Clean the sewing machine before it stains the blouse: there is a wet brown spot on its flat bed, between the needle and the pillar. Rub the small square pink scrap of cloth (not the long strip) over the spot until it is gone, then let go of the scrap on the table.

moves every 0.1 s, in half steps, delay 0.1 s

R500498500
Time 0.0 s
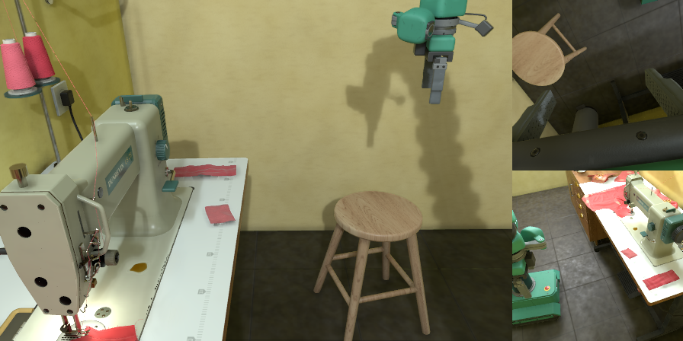C526 R593571484500600500480500402110e612487429

R493498496
R481502493500498502492
R460506488501496504500
R439512480500496506492
R420516473500494508500
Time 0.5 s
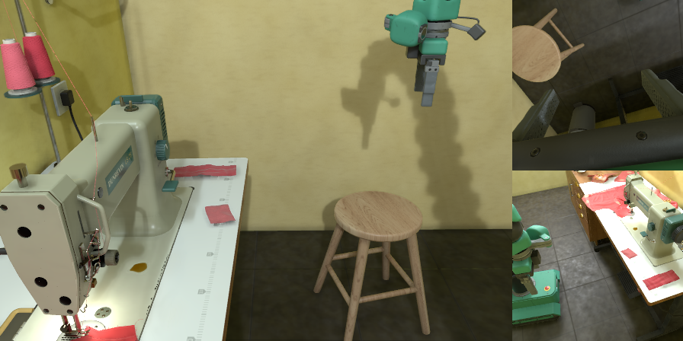C526 R587573482498600501481500402094e610488429

R410520473501492511493
R403520469501492511500
R401522468499492510492
R401522468499492512500
R402522471501492513492
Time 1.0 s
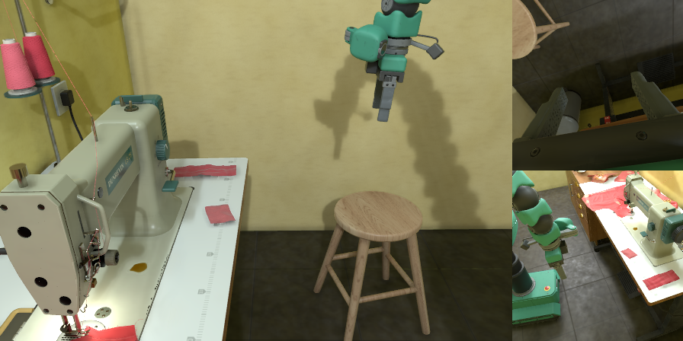C526 R561579474490599500488499401079e598491426

R402522471501492513500
R401522468501492511493
R401522468501492511500
R401522468501492513492
R400522470501492513500
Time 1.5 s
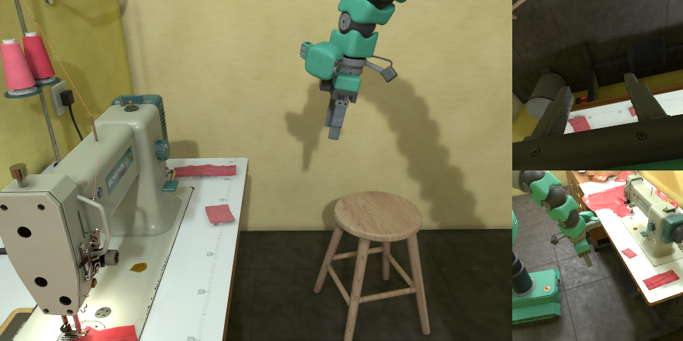C526 R534585466480598500496499400056e583497422

R401522468501492513493
R403524469501492511500
R405522469501492511492
R403524469501492513500
R403530467499492512493
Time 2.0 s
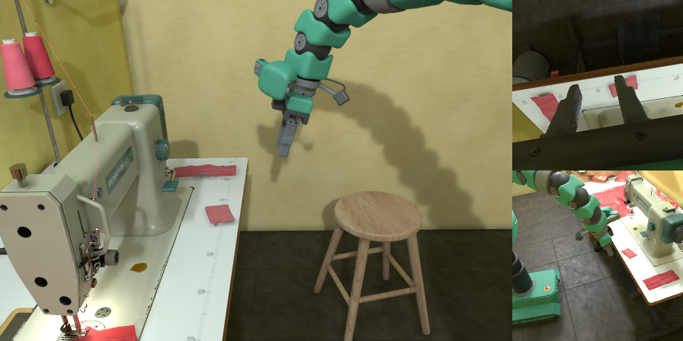C526 R507592458471596498504499400041e567506419

R405534467501492511500
R408536466501494511500
R418544465500496508500
R429542470500498506500
R449536474
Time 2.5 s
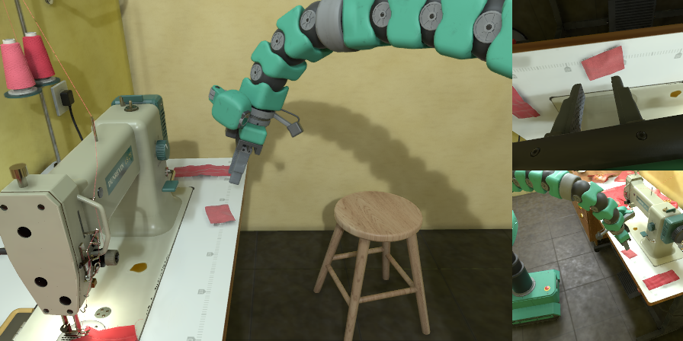C526 R481603448463593496510500400034e548523413

R470530482
R486514490
hold
R500498500
hold
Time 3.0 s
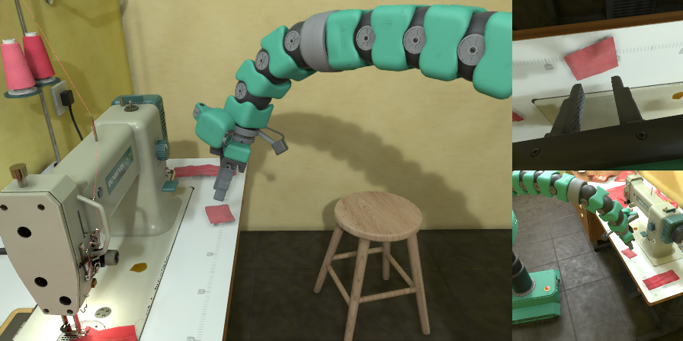C526 R476608446463593496510500400034e545527411

hold
hold
hold
R502494500
hold
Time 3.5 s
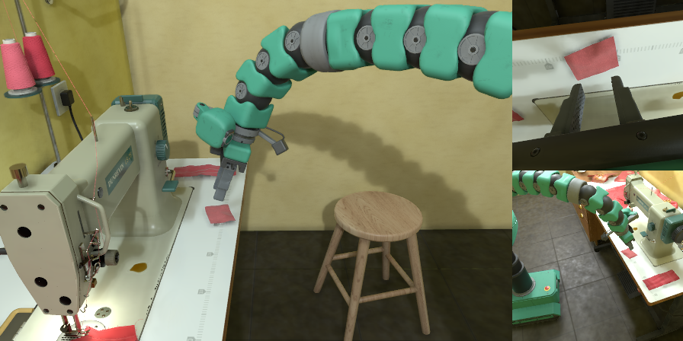C526 R476608446463593496510500400034e545527411

hold
hold
R500504500
R496512501
R491524502
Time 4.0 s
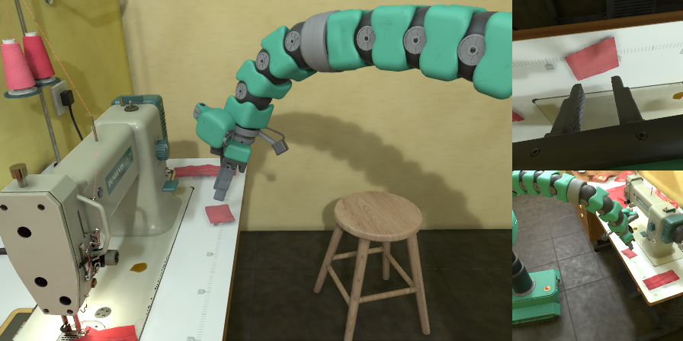C526 R476609446463593496510500400034e544528412

R491534502
R491540502
R494538500
R496528499
R500518500
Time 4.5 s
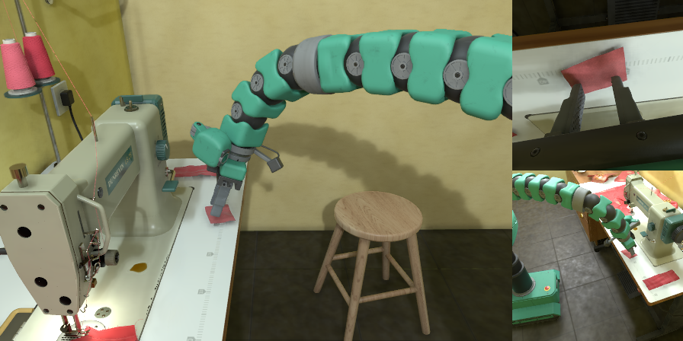C526 R474619447463593496510500400034e542537412

R500508498500498500500
R502502499
hold
hold
R502502499500500500490
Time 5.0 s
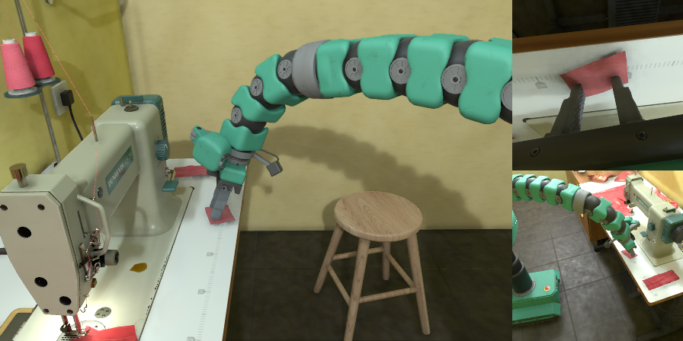C526 R473620447462593496510500401034e541538412

R504502499500500500490
R506502500500500500490
R506502500500500498490
R505502497500500498490
R505502497500500500490
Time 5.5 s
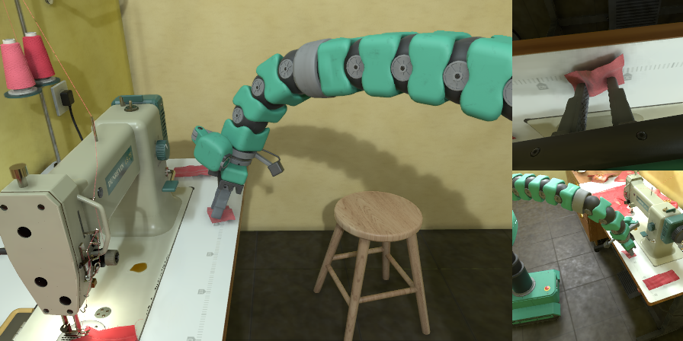C526 R474620447463593497510501401023e542537412

R504500499498500500493
R502500500498500500493
R500498500500500500493
R502496500
R502488499
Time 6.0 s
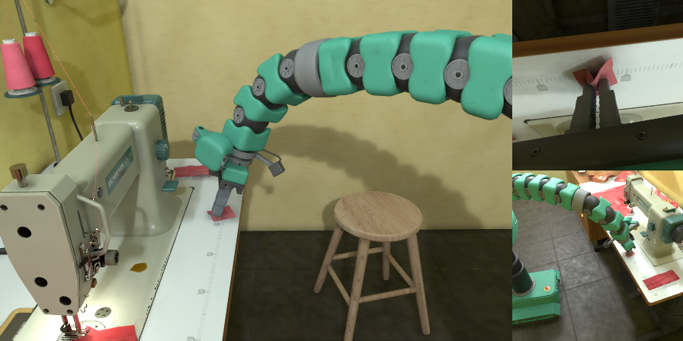C526 R474620446462593496510500400006e542536412

R500476498
R502462490
R504454484
R504460483
R504478484
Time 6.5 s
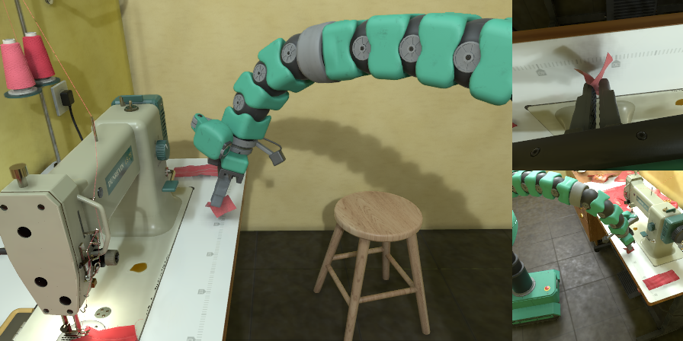C526 R475611444462592497510500400006e544528410

R502490490
hold
hold
hold
R499496489500500502500
